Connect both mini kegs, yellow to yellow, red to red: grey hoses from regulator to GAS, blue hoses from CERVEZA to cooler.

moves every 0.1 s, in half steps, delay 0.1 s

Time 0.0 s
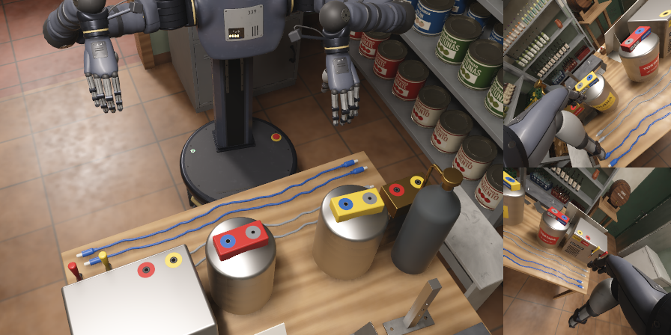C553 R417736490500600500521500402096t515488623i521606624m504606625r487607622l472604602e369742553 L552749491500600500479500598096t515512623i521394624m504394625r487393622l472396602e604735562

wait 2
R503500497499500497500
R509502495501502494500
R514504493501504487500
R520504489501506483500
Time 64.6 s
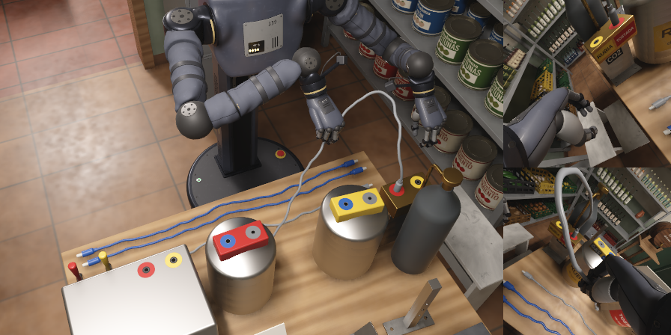C553 R551772482502600499552498415000t516546624i525549625m507546625r490543556l478542551e466745474 L625801507502600501462500592028t515475624i524432625m506432626r490460566l478461559e622795596

R436448476500508500500
R437450480501510503500e444454499
R438448483501512503500e438426505
R437448485500514504500e436420511
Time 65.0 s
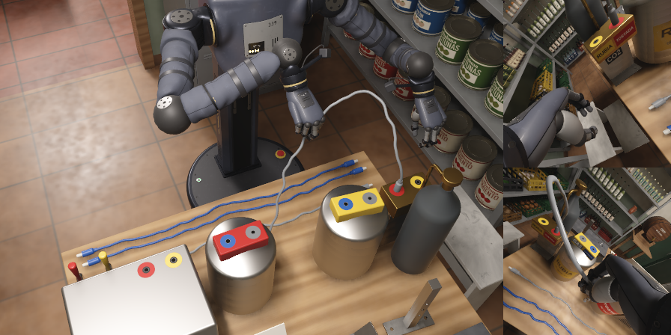C553 R537760477502600499546498411000t516546624i525549625m507546625r490543556l478542551e453739473 L626801507502600501462500592028t515475624i524432625m506432626r490460566l478461559e622796596

R436448487500516504500e442430516
R436446487500518504500e450438519
R438448487500516504500e445440524
R447456487500512504500e449446525
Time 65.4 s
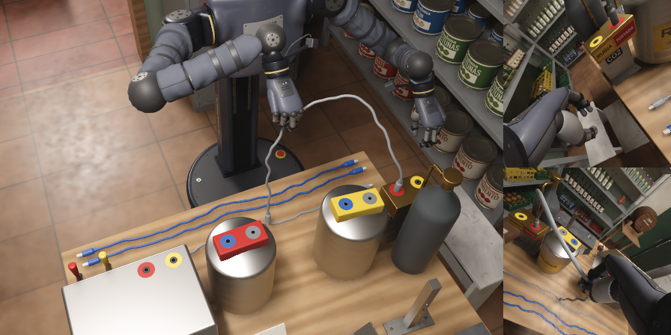C553 R523749474499600499535499406000t516546624i525549625m507546625r490543556l478542551e440724476 L626801507502600501462500592028t515475624i524432625m506432626r490460566l478461559e622796596

R457466489501508503500e459460523
R476482494e476480514
R493496497499502502500
hold
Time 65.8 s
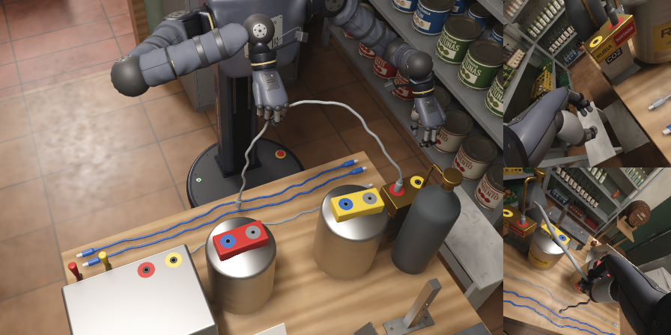C553 R515743472498600499531500405000t516546624i525549625m507545625r490543556l478542551e432716481 L625801507502600501462500592028t515475624i524432625m506432626r490460566l478461559e622796596

hold
hold
hold
hold
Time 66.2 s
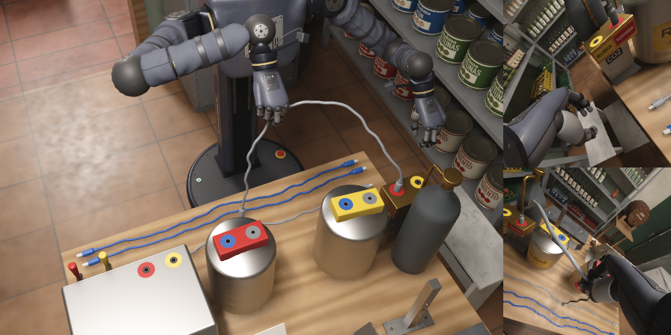C553 R515744472497600499530500405000t516546624i525549625m507546625r490543556l478542551e432715481 L626801507502600501462500592028t515475624i524432625m506432626r490460566l478461559e622796596

hold
hold
hold
hold
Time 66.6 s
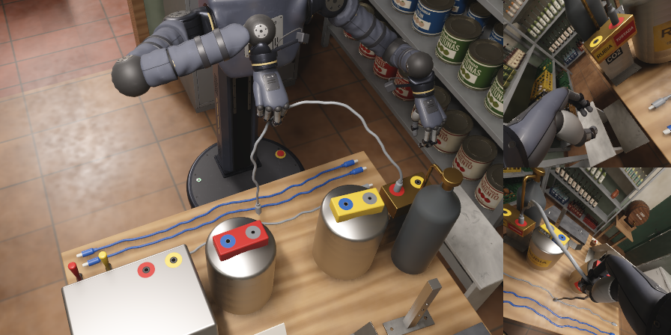C553 R515744472497600499530500405000t516546624i525549625m507546625r490543556l478542551e432715481 L626801507502600501462500592028t515475624i524432625m506432626r490460566l478461559e622796596

hold
hold
hold
hold
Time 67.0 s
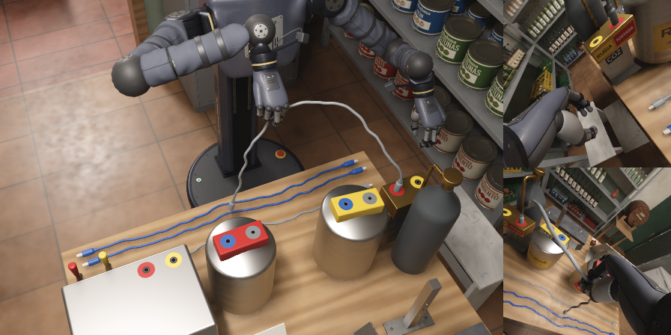C553 R515744472497600499530500405000t516546624i525549625m507545625r490543556l478542551e432715481 L625801507502600501462500592028t515475624i524432625m506432626r490460566l478461559e622796596

hold
hold
R500498500
hold
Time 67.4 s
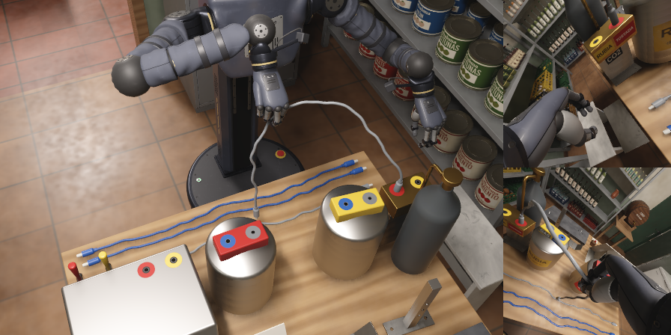C553 R515744472497600499530500405000t516546624i525549625m507546625r490543556l478542551e432715481 L625801507502600501462500592028t515475624i524432625m506432626r490460566l478461559e622796596

hold
hold
hold
hold
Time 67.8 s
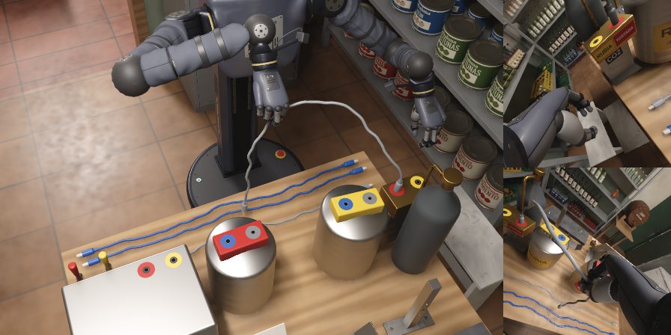C553 R515743472497600499530500405000t516546624i525549625m507545625r490543556l478542551e432715481 L626801507502600501462500592028t515475624i524432625m506432626r490460566l478461559e622796596

hold
hold
hold
hold
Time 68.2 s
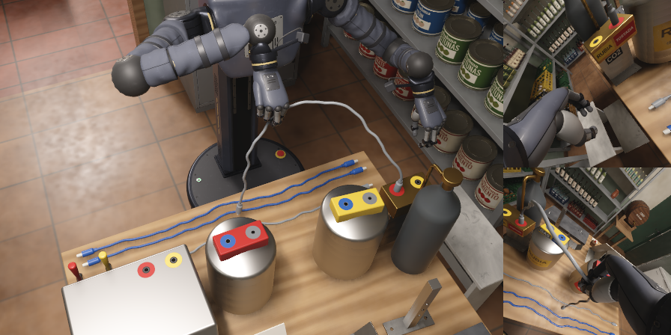C553 R515743472497600499530500405000t516546624i525549625m507545625r490543556l478542551e432715481 L625801507502600501462500592028t515475624i524432625m506432626r490460566l478461559e622796596

hold
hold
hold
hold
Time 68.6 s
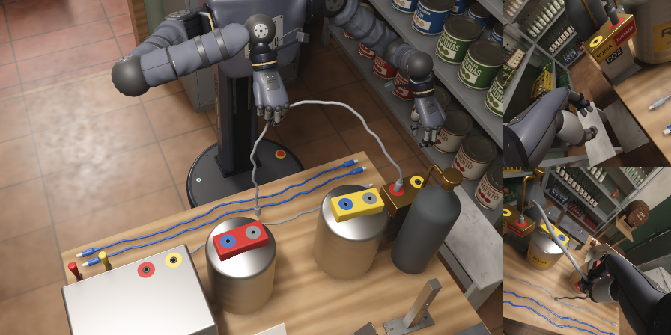C553 R515743472497600499530500405000t516546624i525549625m507546625r490543556l478542551e432715481 L625801507502600501462500592028t515475624i524432625m506432626r490460566l478461559e622796596

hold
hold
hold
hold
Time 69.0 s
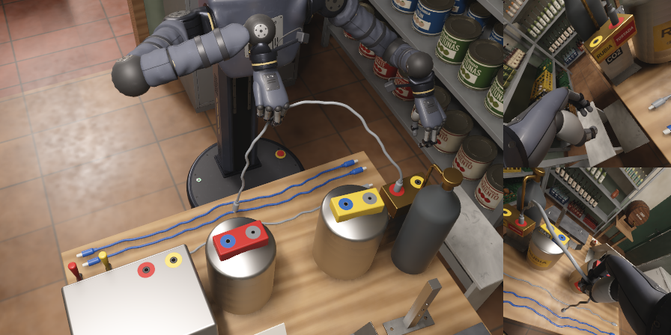C553 R515743472497600499530500405000t516546624i525549625m507545625r490543556l478542551e432715481 L625801507502600501462500592028t515475624i524432625m506432626r490460566l478461559e622796596

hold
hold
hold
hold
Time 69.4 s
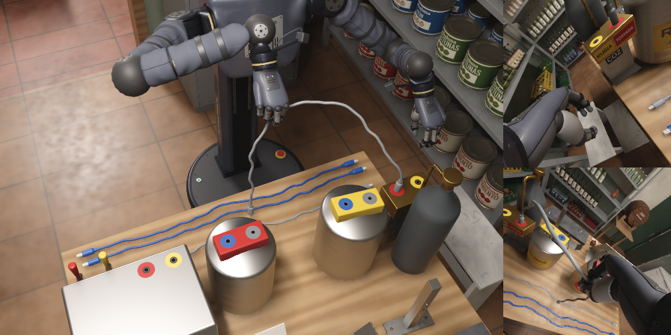C553 R515743472497600499530500405000t516546624i525549625m507546625r490543556l478542551e432715481 L625801507502600501462500592028t515475624i524432625m506432626r490460566l478461559e622796596

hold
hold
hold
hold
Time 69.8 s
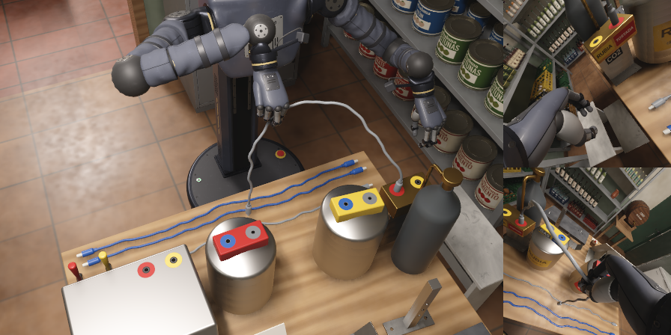C553 R515743472497600499530500405000t516546624i525549625m507546625r490543556l478542551e432715481 L625801507502600501462500592028t515475624i524432625m506432626r490460566l478461559e622796596

R509518504500498500500
R518536508500496500500
R527546514500494500500
R533546519500494500500
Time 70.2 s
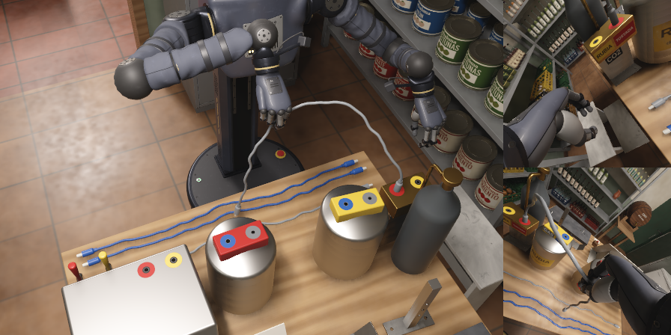C553 R518748473497600499532500405000t516546624i525549625m507545625r490543556l478542551e433717480 L625801507502600501462500592028t515475624i524432625m506432626r490460566l478461559e622796596

R538548524500494500500
R538546524500496500500
R538546524501496498500
R538544524501494498500
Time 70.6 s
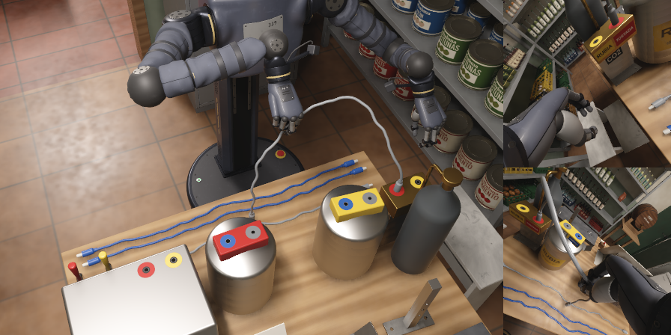C553 R526759478497600499535500406000t516546624i525549625m507546625r490543556l478542551e441720477 L626801507502600501462500592028t515475624i524432625m506432626r490460566l478461559e622796596

R533540519e536508494
R526532516500496500500
R516518509
hold
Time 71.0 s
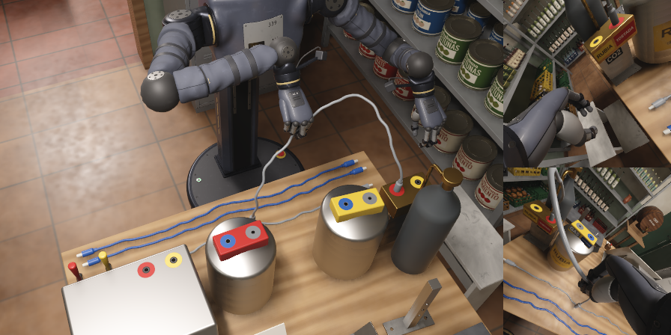C553 R533767482498600499539500408000t516546624i525549625m507546625r490543556l478542551e448723476 L626801507502600501462500592028t515475624i524432625m506432626r490460566l478461559e622796596

R498500499
hold
hold
hold
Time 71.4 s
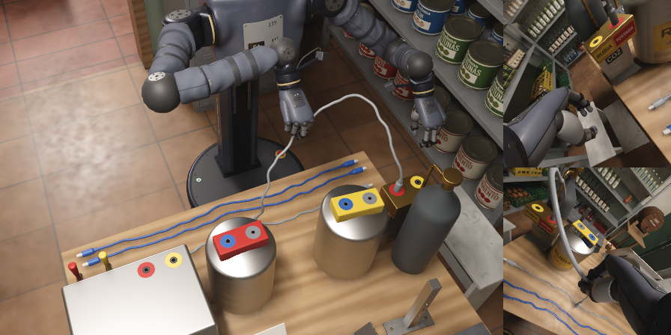C553 R533767482498600499539500408000t516546624i525549625m507546625r490543556l478542551e449723475 L625801507502600501462500592028t515475624i524432625m506432626r490460566l478461559e622796596

hold
R523502504
R548506506500498500500
R567508508500496500500
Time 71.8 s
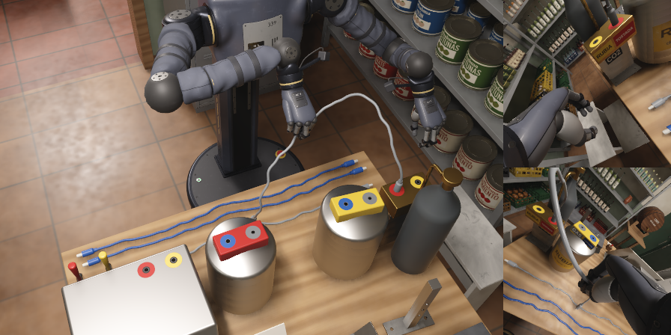C553 R536767482498600499539500408000t516546624i525549625m507546625r490543556l478542551e450723475 L625801507503600501462500592028t515475624i524432625m506432626r490460566l478461559e622796596

R573508509500496500500
R575508509500496500500
R573508509500496500500e569494513
R572510510498496499500e566498514
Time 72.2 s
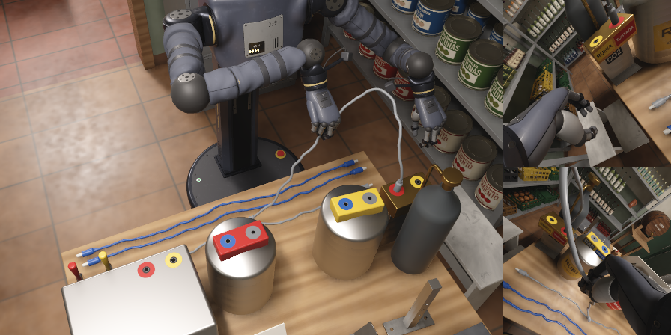C553 R552769484497600500542501409000t516546624i525549625m507545625r490543556l478542551e465724476 L626801507502600501462500592028t515475624i524432625m506432626r490460566l478461559e622796596

R571514512498496499500e563506515
R563526515500496500500
R552540517
R532556512499498497500
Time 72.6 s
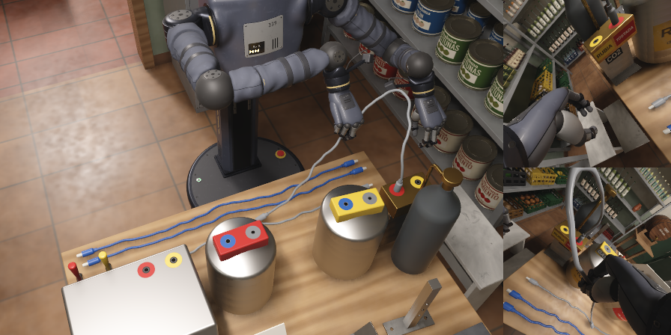C553 R566774486497600499544501410000t516546624i525549625m507546625r490543556l478542551e479725479 L626801507502600501462500592028t515475624i524432625m506432626r490460566l478461559e622796596

R514568504
R498574499
R492574499500500500500e498532495
R488572497
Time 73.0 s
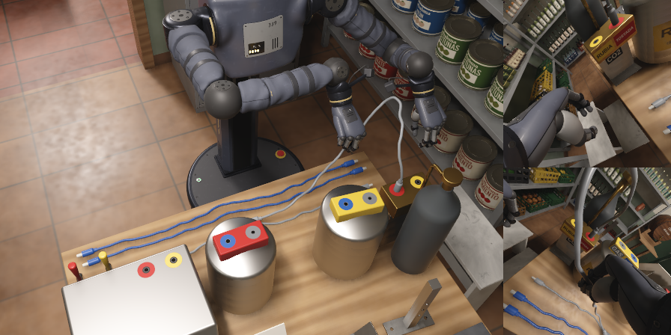C553 R569789487498600499545500411000t516546624i525549625m507546625r490543556l478542551e484733479 L625801507502600501462500592028t515475624i524432625m506432626r490460566l478461559e622796596

R482568492
R466560487500502500500
R452550480500504500500
R440540477500506500500
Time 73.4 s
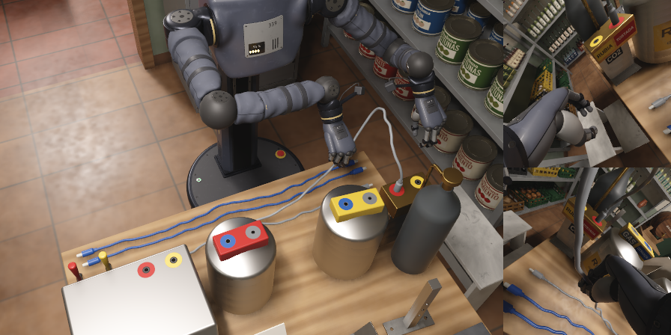C553 R564803485498600499544500410000t516546624i525549625m507546625r490543556l478542551e481740477 L626801507502600501462500592028t515475624i524432625m506432626r490460566l478461559e622796596

R436532476500506500500e444512484
R435526475500504500500e440504486
R437522474500504500500e440502486
R441518476500504500500 L500500500
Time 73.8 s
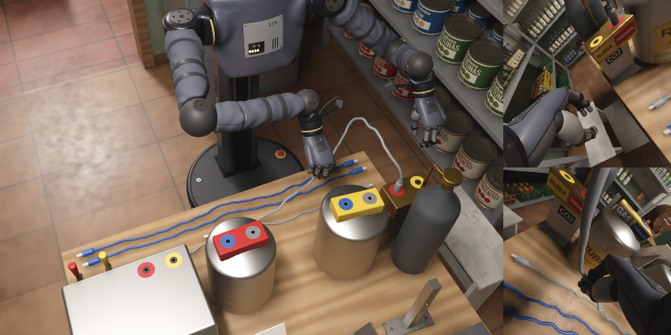C553 R550810480498600499541500409000t516546624i525549625m507546625r490543556l478542551e468743474 L626801507502600501462500592028t515475624i524432625m506432626r490460566l478461559e622796596

R452510480499504502500
R472506490
R490502498
hold
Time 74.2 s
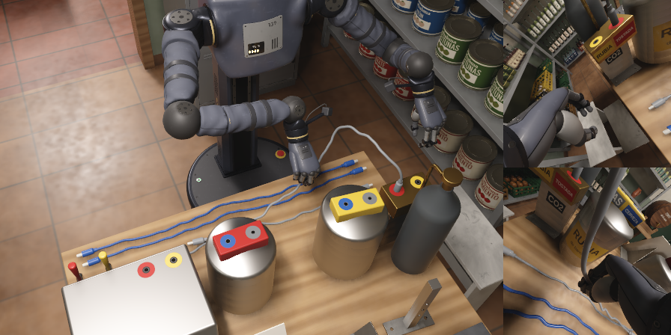C553 R541812477497600499538500408000t516546624i525549625m507546625r490543556l478542551e459744473 L625801507502600501462500592028t515475624i524432625m506432626r490460566l478461559e622796596

hold
hold
R483510488500506500500
R469520477500510500500
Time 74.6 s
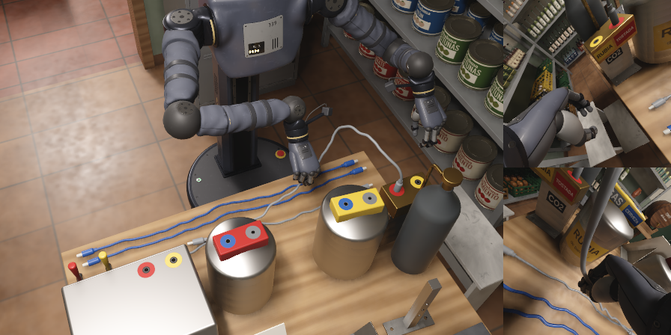C553 R541812476497600499538500408000t516546624i525549625m507546625r490543556l478542551e459744473 L626801507502600501462500592028t515475624i524432625m506432626r490460566l478461559e622796596

R462526472500512500500
R468524474501510498500
R481514485500506500500e485502500
R494504495e494496499
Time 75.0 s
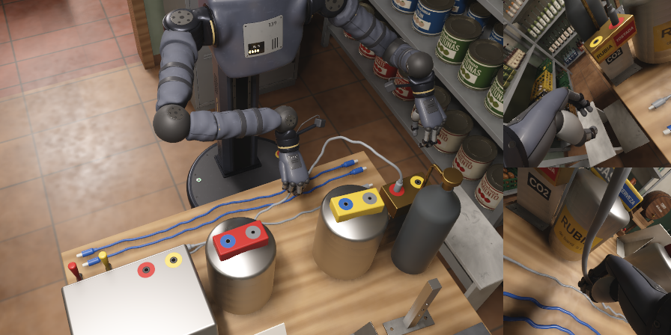C553 R534818471498600499531500405000t516546624i525549625m507546625r490543556l478542551e452747473 L625801507502600501462500592028t515475624i524432625m506432626r490460566l478461559e622796596

Re498498499
hold
hold
hold
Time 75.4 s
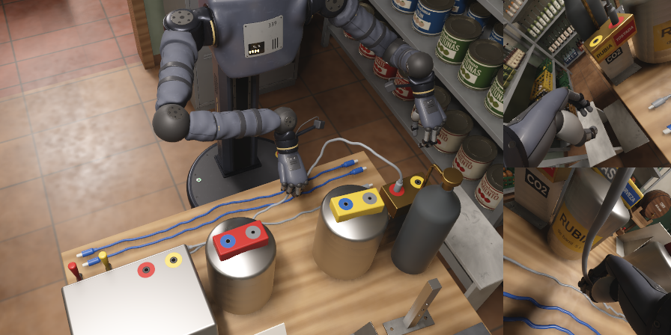C553 R533818471497600499530500405000t516546624i525549625m507546625r490543556l478542551e452747473 L626801507502600501462500592028t515475624i524432625m506432626r490460566l478461559e622796596

hold
Rt501512495i497493497m499495496r500499501
Rt500500499i499503500m500506499r500498503l500499501
Rt499486501i500513501m500517501r500499505l500499504
Rt499481501i499516500m501519501r500498506l501498505
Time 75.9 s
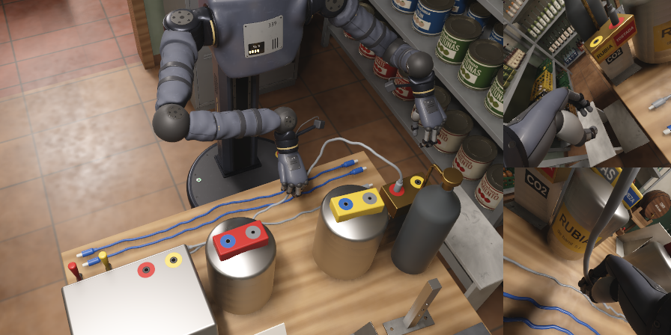C553 R533818471497600499530500405000t516545623i524551626m506547624r490542558l478541552e452747473 L626801507502600501462500592028t515475624i524432625m506432626r490460566l478461559e622796596

Ri499514499m501517502r500499504
Rm499508500r500500502
Rm499503500r500500502l500500502
Rr500500502
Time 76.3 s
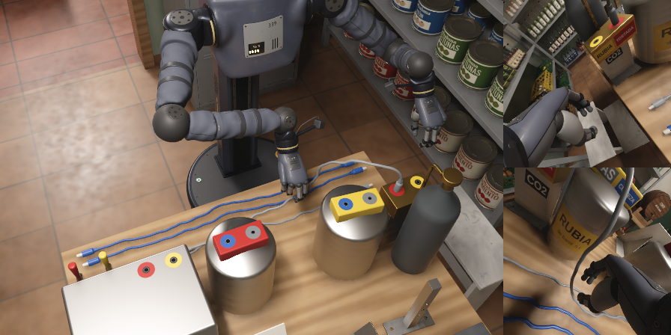C553 R533818471497600499530500405025t515527624i523567626m507567625r490541563l479540556e452747473 L626801507502600501462500592028t515475624i524432625m506432626r490460566l478461559e622796596

Rr500500502l500500502
Rr500500502l500500502
hold
Rr500499501l501500501
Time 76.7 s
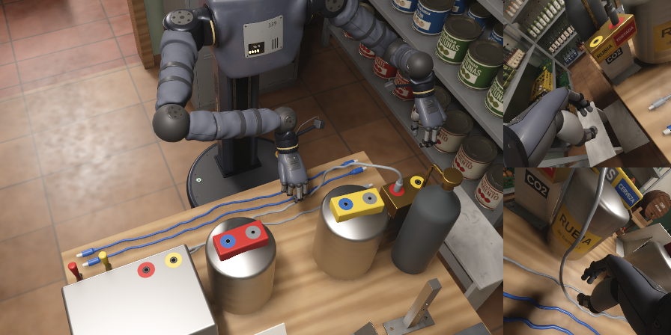C553 R533818471497600499531500405026t515526624i523567626m506567625r490541565l478539559e452747473 L626801507502600501462500592028t515475624i524432625m506432626r490460566l478461559e622796596

R488496497
R469488491501502498500
R445492480e439484503
R423506472
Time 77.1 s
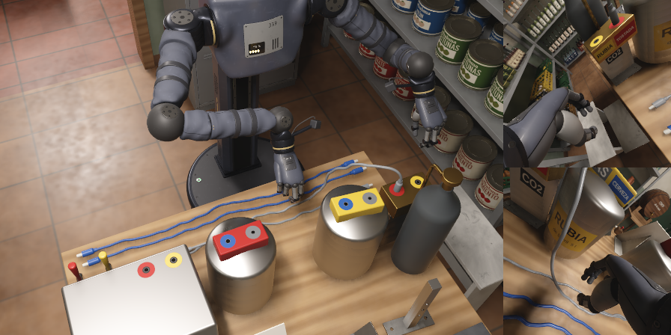C553 R529816470498600499530500405026t515526624i523567626m506567625r490540566l479540559e448747473 L626801507502600501462500592028t515475624i524432625m506432626r490460566l478461559e622796596

R411520469
R407526469502502501500
R407524467e411502528
R406522466e407498535
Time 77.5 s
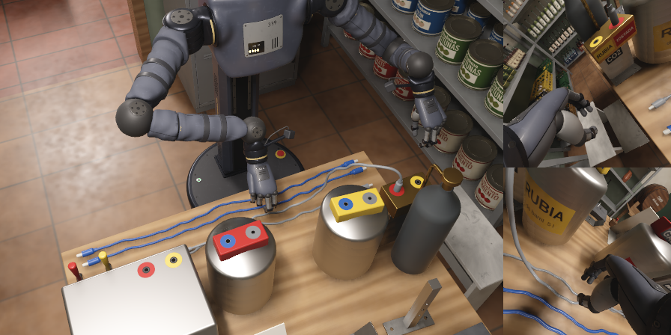C553 R510820463498600500529501404026t515526624i523567626m506567625r490540566l479540559e429746477 L626801507502600501462500592028t515475624i524432625m506432626r490460566l478461559e622796596

R406518464e414500540
R406514464500502500500e417494544
R405510464
R405508464
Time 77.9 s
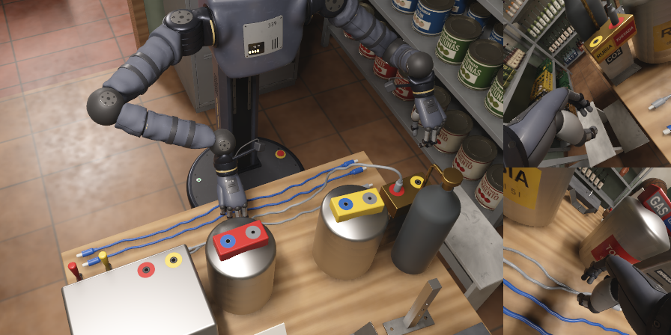C553 R492824456498600500528501404026t515526624i523567626m506567625r490540566l479540559e410746485 L626801507502600501462500592028t515475624i524432625m506432626r490460566l478461559e622796596

R405506462499502502500
R407504463
R407502463500504500500
R405502462e450492552
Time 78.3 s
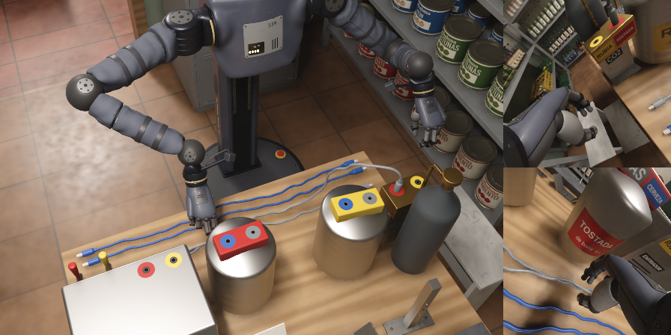C553 R468825448497600500527501404026t515526624i523567626m506567625r490540566l479540559e395746497 L626801507502600501462500592028t515475624i524432625m506432626r490460566l478461559e622796596

R414504466498502499500
R433512474498502499500
R456516485500504500500
R479514493
